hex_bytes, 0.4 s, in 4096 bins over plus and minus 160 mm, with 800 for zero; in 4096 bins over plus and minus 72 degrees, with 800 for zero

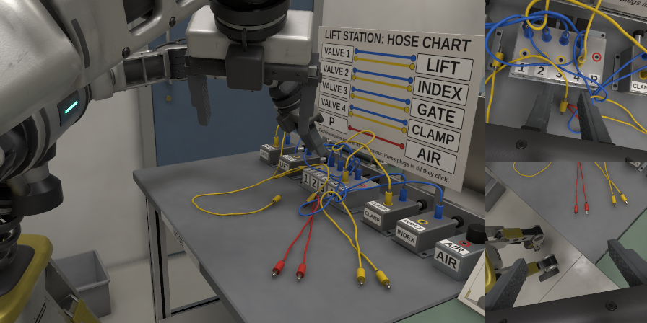R 12 113 472, 4 85 52, 99 5 -16, 100. L 164 296 935, 47 86 18, 40 -3 -92, 30. Base. Camera 431, 0 33 94, 100 0 0

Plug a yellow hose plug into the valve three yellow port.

80080080080080080017461B87F99A84C6347B4B9B800800800
